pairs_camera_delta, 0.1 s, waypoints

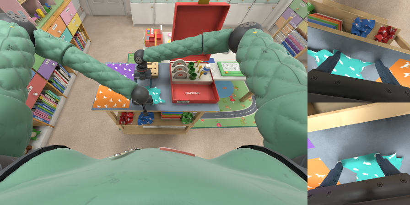R -72 -114 841, 2 74 67, 100 -5 3, 88. L -67 4 775, -1 19 98, -100 3 -1, 93. Base. Head 0 60. Camera 1453, 0 -49 -87

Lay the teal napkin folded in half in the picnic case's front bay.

R: position x=+0 y=-2 z=+8 rotation rx=+0.4 ry=+0.8 rz=+1.3 grip=+5 | L: position x=-3 y=+9 z=+2 rotation rx=-0.8 ry=-0.4 rz=+0.1 grip=+2 | base forward=+0 left=-1 turn_left=+0.0 | head pan=-0.2 tilt=-0.1
